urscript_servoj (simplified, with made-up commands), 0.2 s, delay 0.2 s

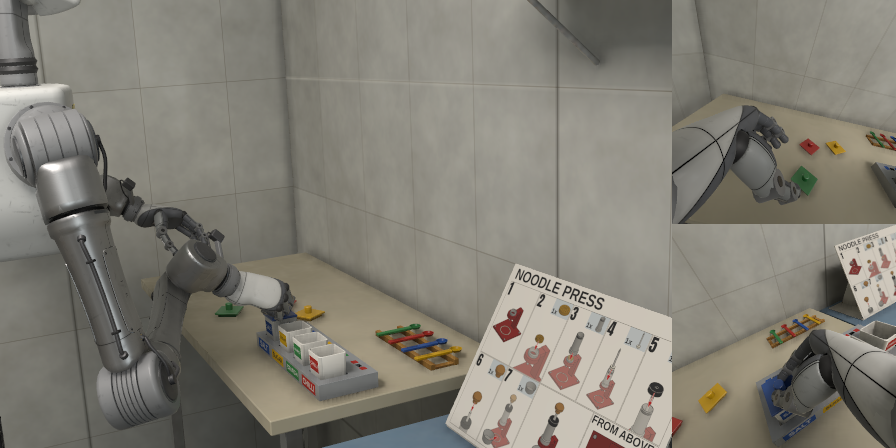R joints 8 19 -60 121 -31 -78 125, 488 -11 92, 45 59 -67, 75 -66 -8, 7, tips 16 33 134, 18 64 135, 7 48 67, -11 46 60. L joints -38 71 -7 135 7 -20 108, 406 366 160, 28 -65 -70, -92 -40 0, 63, tips 12 -11 134, 24 -91 136, 7 -90 135, -11 -91 131. Torso joints 792. Base. Camera -57 -1558 612, 39 89 -21, 91 -41 -6
right: servoj([0.1318, 0.3357, -1.0464, 2.1036, -0.5376, -1.3689, 2.1840])
right: rq_move(238)
right: set_thumb([0.016, 0.033, 0.134])
right: set_index([0.018, 0.064, 0.135])
right: set_middle([0.007, 0.048, 0.067])
right: set_ring([-0.011, 0.046, 0.060])
left: servoj([-0.6581, 1.2439, -0.1303, 2.3501, 0.1189, -0.3457, 1.8845])
left: rq_move(99)
left: set_thumb([0.012, -0.011, 0.134])
left: set_index([0.024, -0.091, 0.136])
left: set_middle([0.007, -0.090, 0.135])
left: set_ring([-0.011, -0.091, 0.131])
set_torso([0.792])
set_base([0.000, 0.000, 0.0000])

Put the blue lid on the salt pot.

right: servoj([0.1316, 0.3354, -1.0461, 2.1020, -0.5354, -1.3689, 2.1843])
right: rq_move(183)
right: set_thumb([0.013, 0.016, 0.134])
right: set_index([0.016, 0.085, 0.135])
right: set_middle([0.007, 0.046, 0.075])
right: set_ring([-0.011, 0.044, 0.067])
left: set_index([0.024, -0.090, 0.136])
set_base([0.000, 0.000, 0.0003])
